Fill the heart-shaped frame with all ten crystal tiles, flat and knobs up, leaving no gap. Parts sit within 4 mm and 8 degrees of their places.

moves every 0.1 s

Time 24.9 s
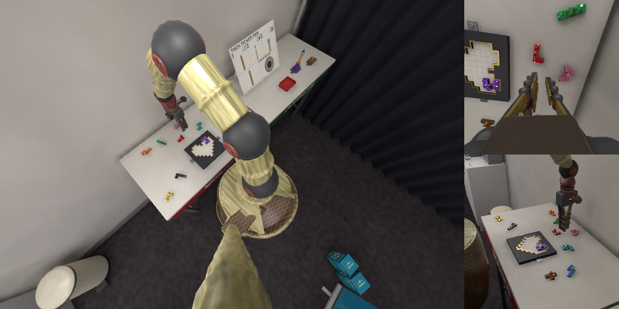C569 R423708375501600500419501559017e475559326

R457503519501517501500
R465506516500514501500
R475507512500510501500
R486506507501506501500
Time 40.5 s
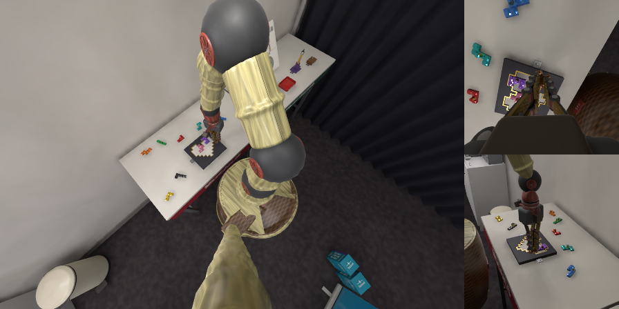C569 R477706353501600501590500456009e502543312

R479499465499533501500
R480499468499531501500
R484500474499526501500
R488502481499519501500
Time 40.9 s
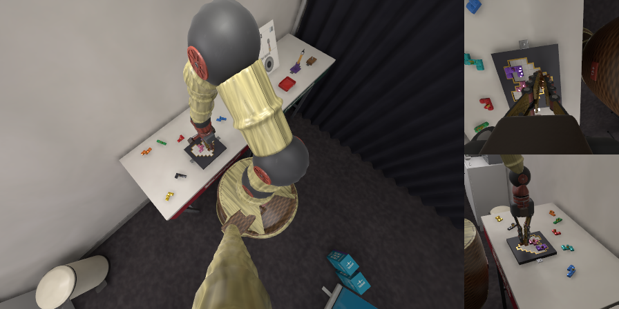C569 R469706340501600501561500421009e499542306

R493505489499512501500
R497507495500506501500
R500509498500502501500
R501509499
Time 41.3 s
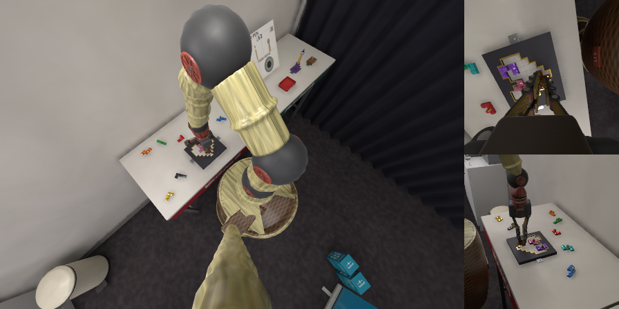C569 R466710336500600500552500414009e495544307

R501506500
R501503501
R502501500
hold
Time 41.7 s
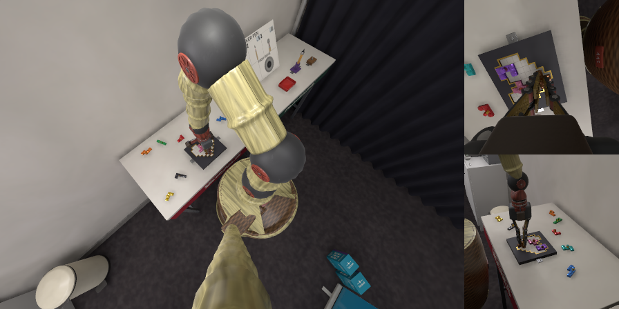C569 R466712336500600500552500415009e494546308

hold
hold
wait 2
R502499501
hold
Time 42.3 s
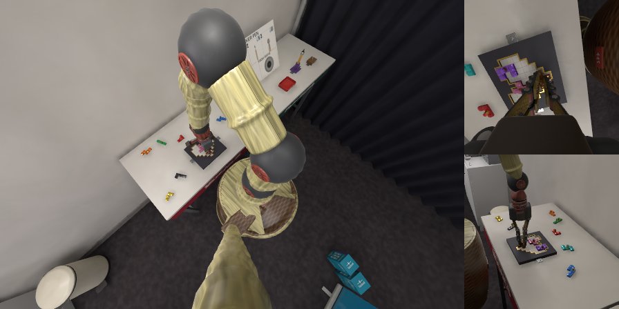C569 R467712337500600500552500415009e494546309

hold
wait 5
R502500499
R502502499
R501503500
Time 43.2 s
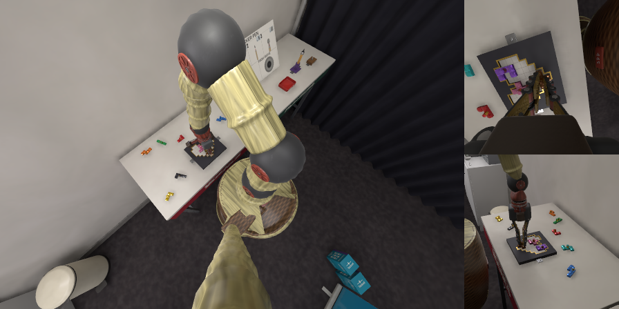C569 R467713336500600500552500415009e494546309

R501502501
R501502500
R502502499
R502502499
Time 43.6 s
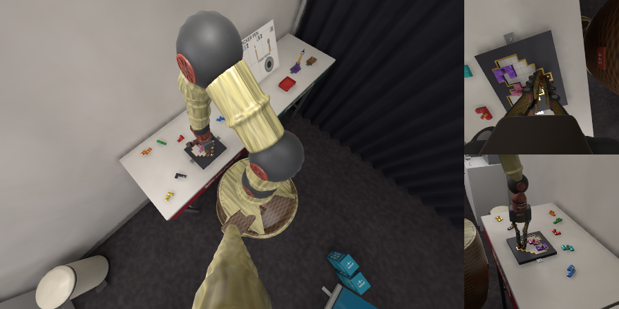C569 R467715336500600500552500415009e493547310

R502501499
R501501500
R501500500
hold
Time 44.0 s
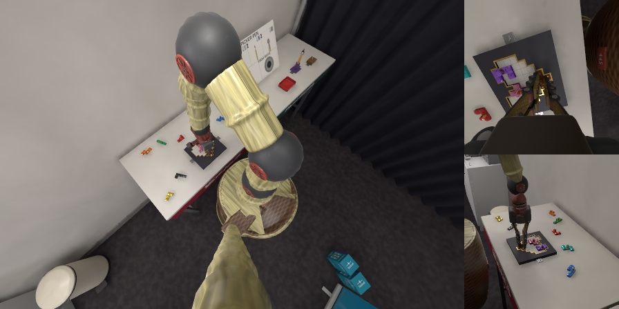C569 R467715336500600500552500415009e492548311

hold
R501499500500500500510
R501499500500500500508
hold
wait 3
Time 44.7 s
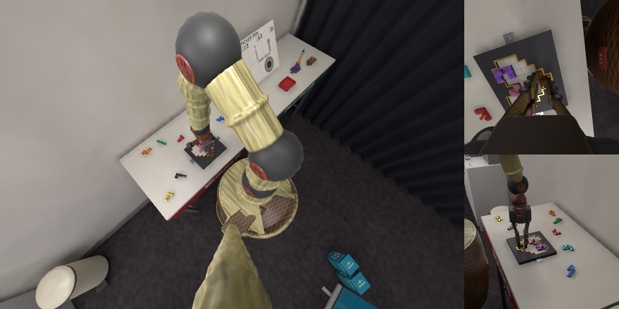C569 R467715336500600500552500415017e492548311

R502497499
R502493499
R500488500
R499485501
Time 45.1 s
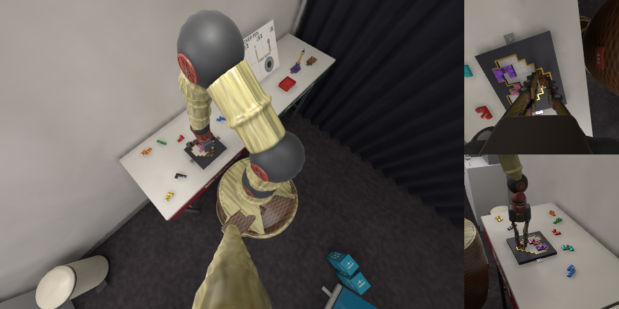C569 R467713336500600500552500415017e494546309

R494485505
R487487509
R477490514
R469495519
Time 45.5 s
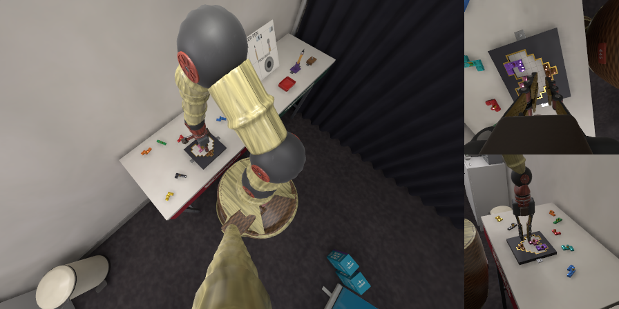C569 R461708340500600501552500415017e493544308

R464498522
R462498524
R461498524
R461498524
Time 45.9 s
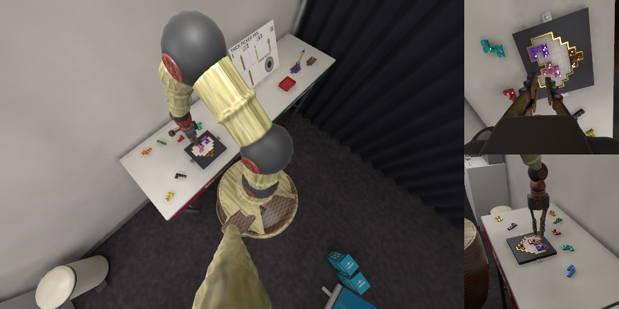C569 R444708350501600500552500415017e485549313

R462499524
R464501523
R468504520
R475507516
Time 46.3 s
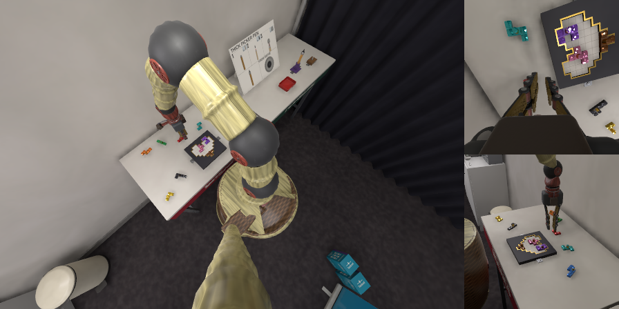C569 R428709359501600500552499415017e476555319

R484507511
R492504505
R498502501
R501500500
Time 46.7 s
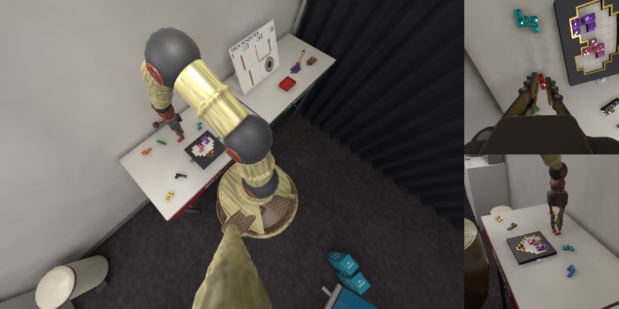C569 R423712362500600500552500415017e473559321

hold
hold
hold
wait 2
R498501498500499500507
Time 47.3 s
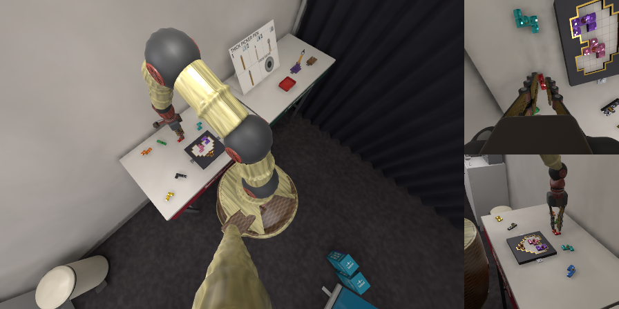C569 R423712362500600500552500415017e472559321

R496505497
R496509497500499500500
R497510497500499501500
R499508498500499501500
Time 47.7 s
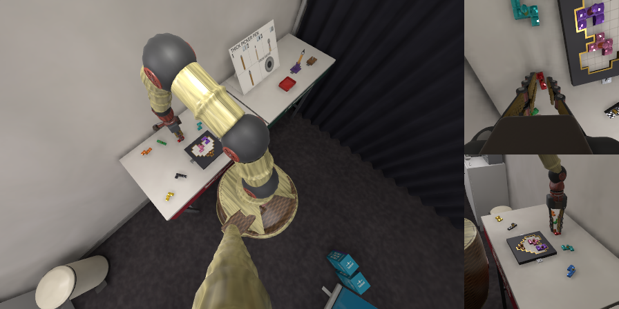C569 R421716361500600500553500415024e470562322

R501505500
R501501500
R501499500
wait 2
R501498500500500500476
hold
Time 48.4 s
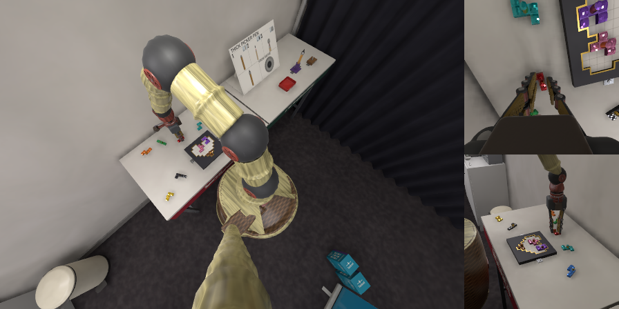C569 R421718361500600500554500416024e469563322

hold
hold
hold
hold
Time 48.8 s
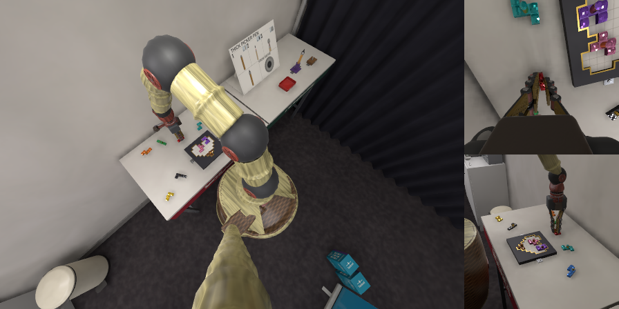C569 R421718361500600500554500416012e469563322

hold
hold
R501496500
R501492500
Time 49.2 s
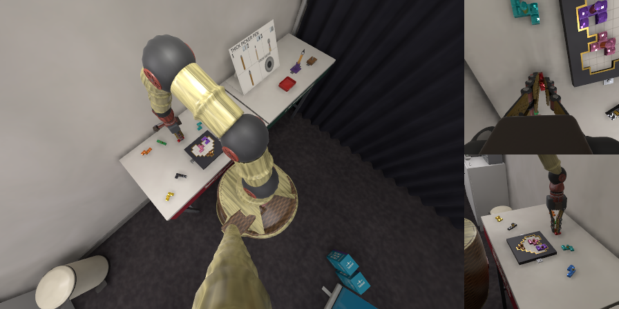C569 R421717361500600500554500416011e469563322

R502486500
R502481500
R501482500
R501490500
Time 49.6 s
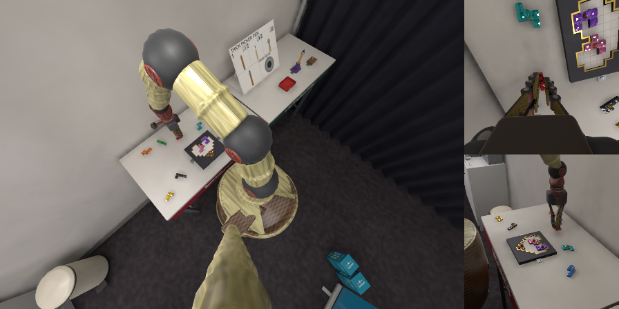C569 R421710361500600500554501416011e472559320

hold
hold
hold
R502494499500499500500
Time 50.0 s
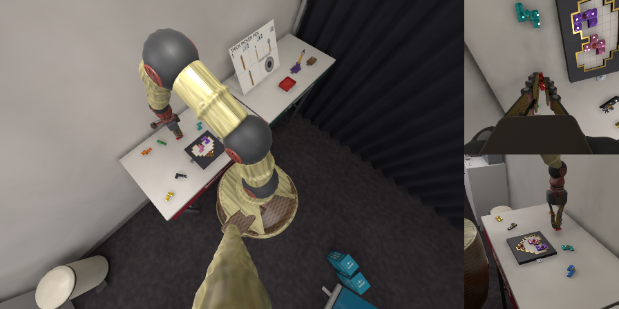C569 R421711361500600500554500416011e472559320

R504489498500496500500
R507486496500491500500
R510487495500485500500
R514491493500477500500
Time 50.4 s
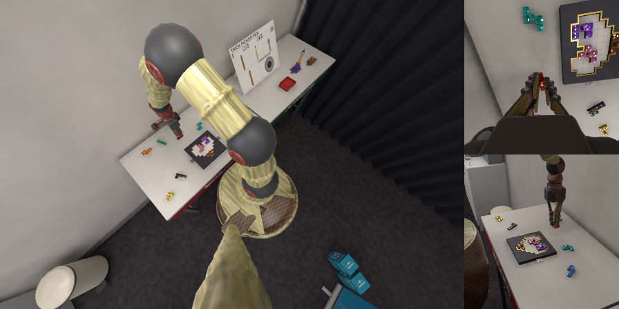C569 R424706359500600500568500427011e475555318

R518497490500470500500
R520499488500467500500
R521498488499466500500
R521498488499465500500
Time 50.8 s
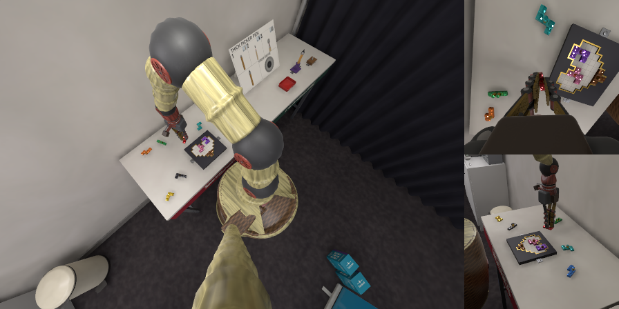C569 R432706355500600500595501468011e479552315

R521499488500465500500
R521499488500465500500
R521498488500465499500
R520498489500466499500
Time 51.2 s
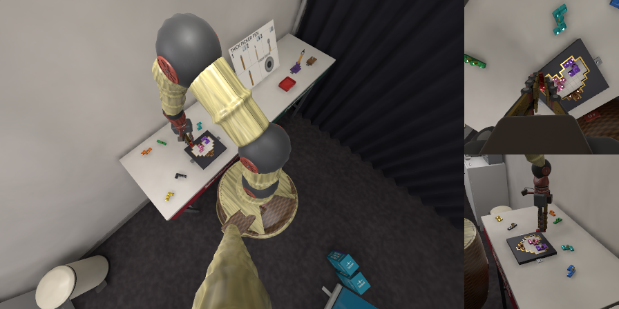C569 R440706349500600501598500521011e484549312

R519499490500468500500
R516500491499474500500
R512501493499481500500
R507504496500488500500
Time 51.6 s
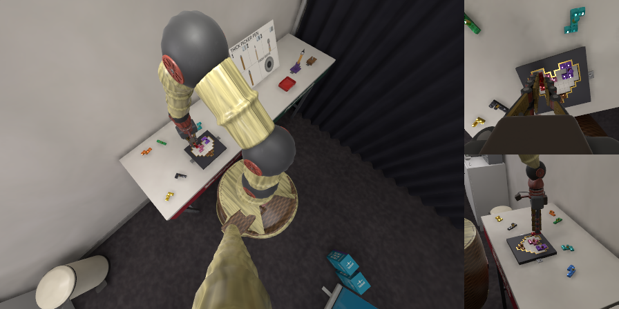C569 R446706346500600500585500553011e487547310

R504507498500494500500
R503509499
R502508500
R501506500
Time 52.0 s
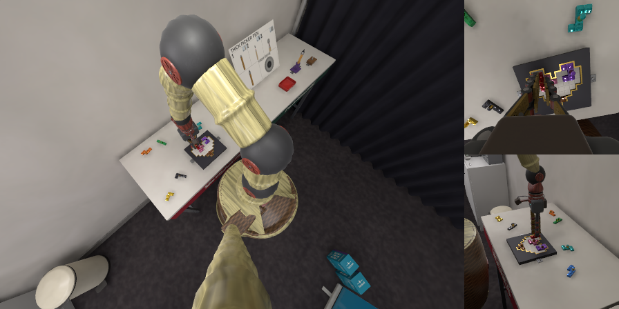C569 R447711346500600500583500556011e485549312

R501503500
R501501500
hold
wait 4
R502500500
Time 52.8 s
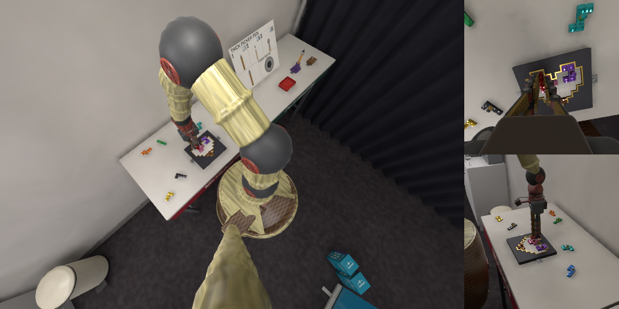C569 R446712346500600500583500556011e484550313

hold
R502501500
R502502500
R502503500
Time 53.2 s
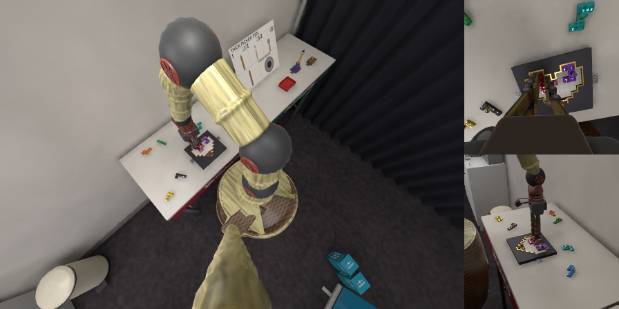C569 R447713346500600500583500556011e484551313

R501503500
R501502500
R501502500
R501501500
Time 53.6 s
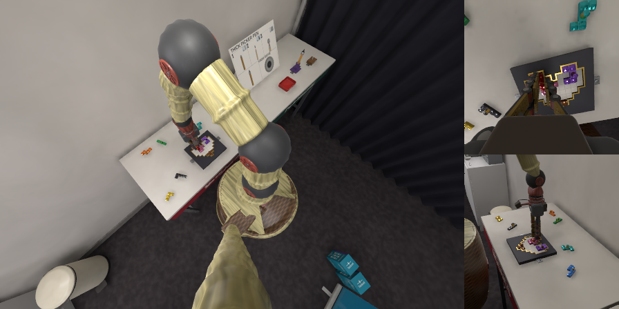C569 R447715346500600500583500556011e483552314

R501501500
hold
hold
R501499500500500500510
R501499500500500500506
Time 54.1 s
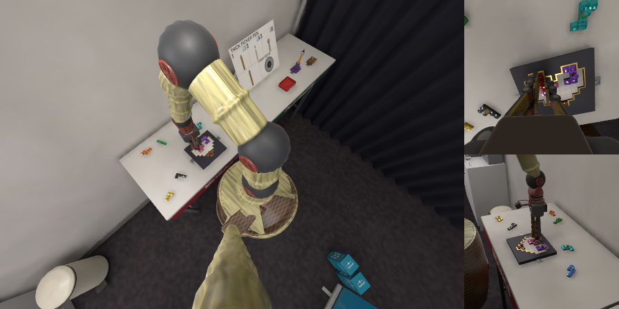C569 R446715346500600500583500556011e482552314

hold
hold
R502498500
R502494500
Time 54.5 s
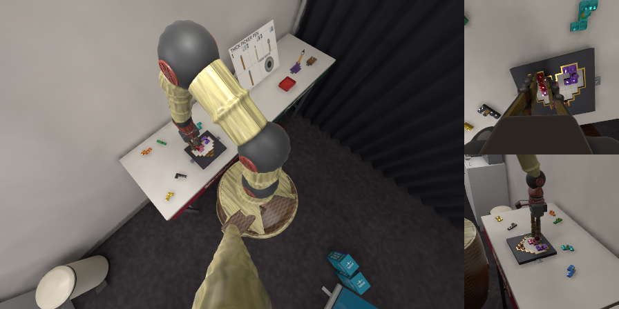C569 R447715346500600500583500556018e483552314

R501490500
R499486500500499500500
R497484500500498500500
R489485502500497500500
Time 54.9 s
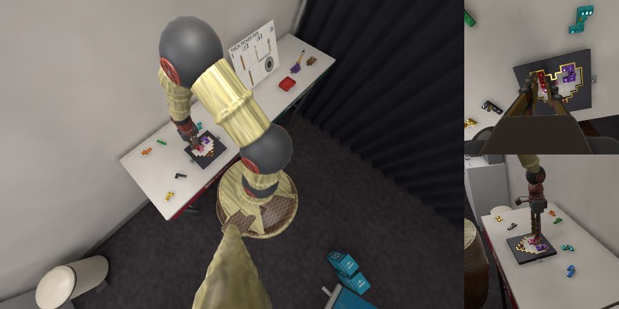C569 R446710346500600500582500557017e485550312

R480489504500495500500
R469494507500492500500
R462497508500489500500
R457498509500488501500
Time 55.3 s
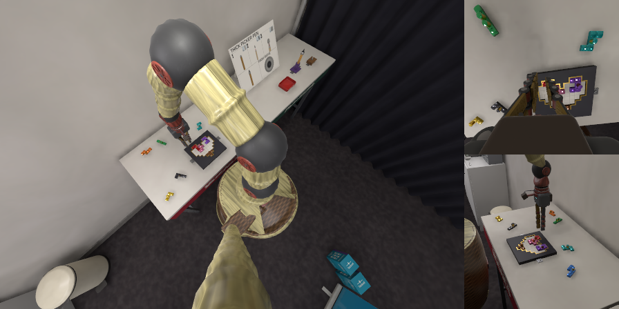C569 R433708349501600500575499566017e479551312

R456498508500488501500
R455498509500488501500
R455498508500487501500
R455498509500487501500
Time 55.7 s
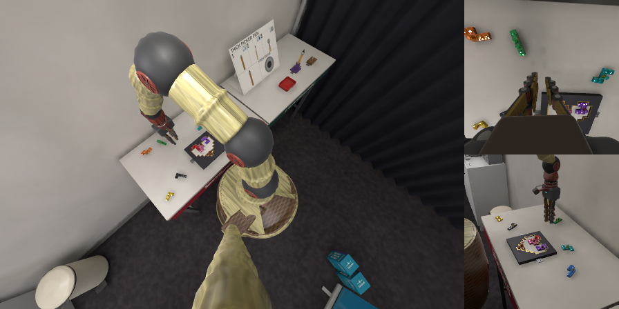C569 R413708352501600500561500579017e469558314

R455498509500488501500
R456500509500488501500
R460503507500489501500
R467505506500491501500
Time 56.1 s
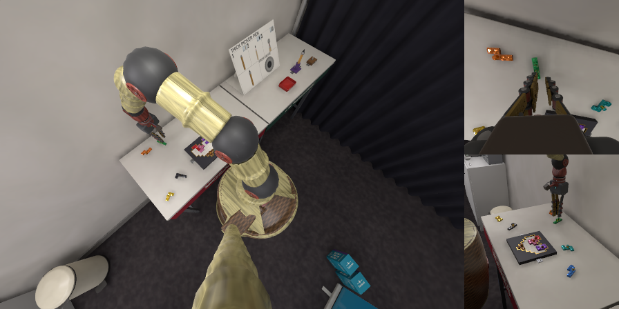C569 R394708356501600500546500589017e459566317

R476507505501493501500
R486505503501496501500
R495503501500498501500
hold
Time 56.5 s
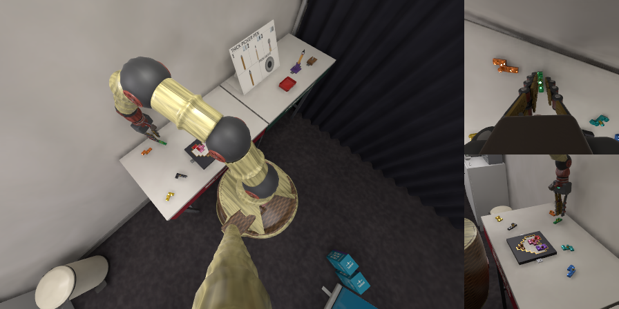C569 R386711357501600500540500592017e454571318

R501499500
hold
R501499500
Re495500503
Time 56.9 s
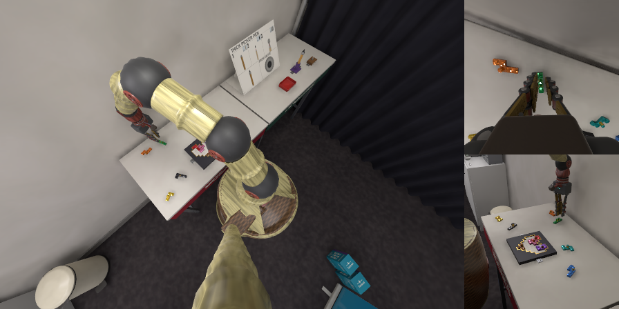C569 R386712357500600500539500592017e454571318

hold
hold
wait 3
R502499499500500500507
R502500499
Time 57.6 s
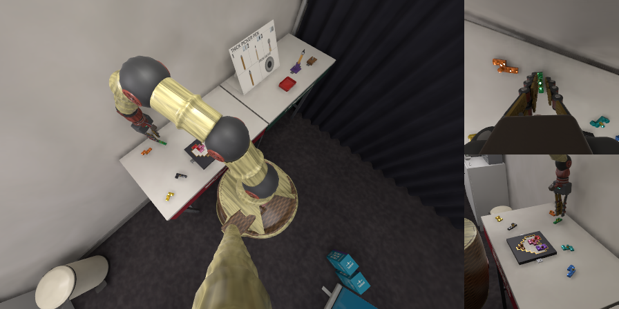C569 R386712357500600500540500592017e454571318

R503501497500499501500
R504502496500498501500
R504501497
R502501498
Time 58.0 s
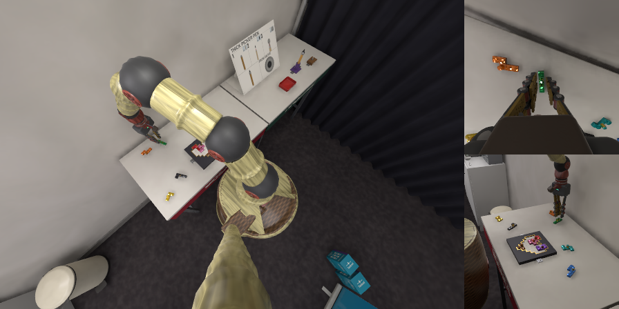C569 R387713356500600500538500593023e454571318

R502504499
R502508500
R501508500
R501506500
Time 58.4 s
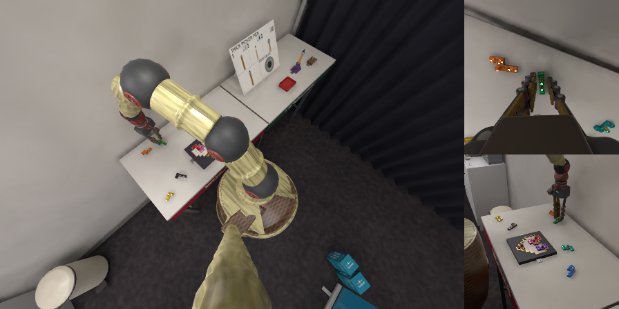C569 R387717356500600500538500593024e453573318

hold
hold
hold
hold
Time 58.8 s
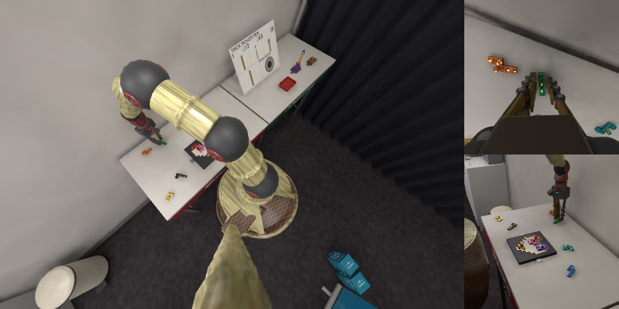C569 R387717356500600500538500593024e452573319

R501498500500500500476
hold
hold
hold
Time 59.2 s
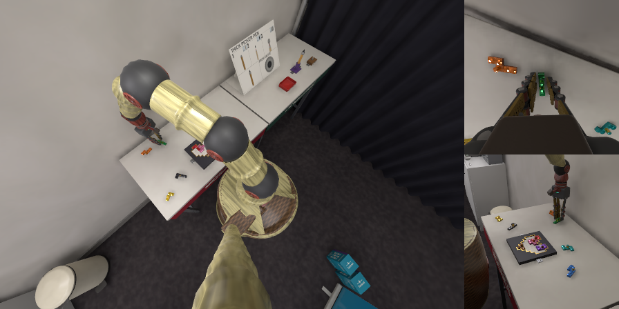C569 R387717356500600500538500593024e452573319

hold
hold
hold
hold
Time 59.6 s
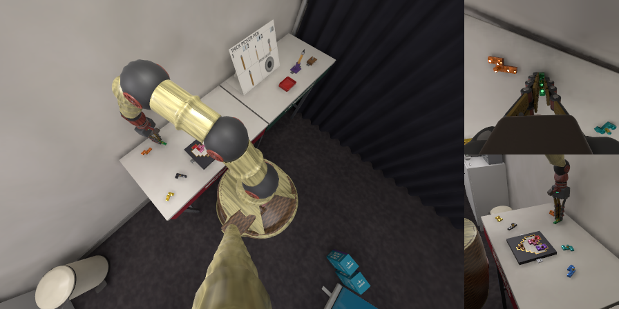C569 R387717356500600500538500593011e452573319

hold
R502494500
R502489500
R501482500
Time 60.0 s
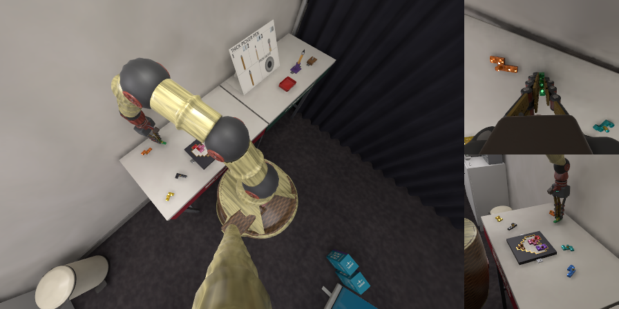C569 R387715356500600500538500593011e453572318

R501480499
R501485500
hold
hold
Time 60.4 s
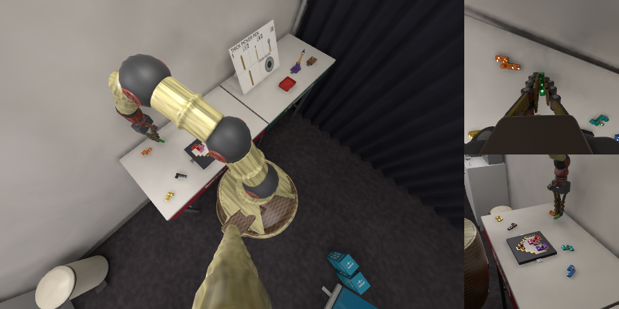C569 R387710356500600500538500593011e455569317

hold
R504494499500501500500
R508489498500504500500
R516486497500510500500
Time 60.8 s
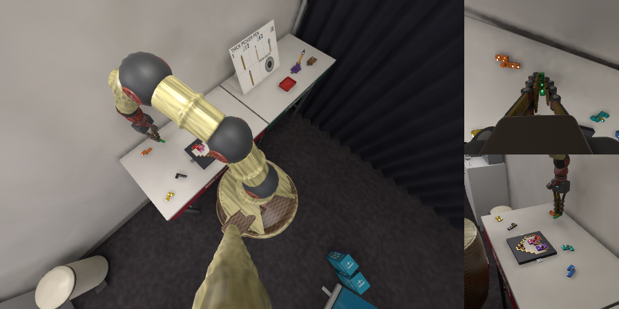C569 R389708355500600500542500591011e456567317

R525487496500516500500
R537492494500524500500
R546496493500531500500
R552498492500535499500
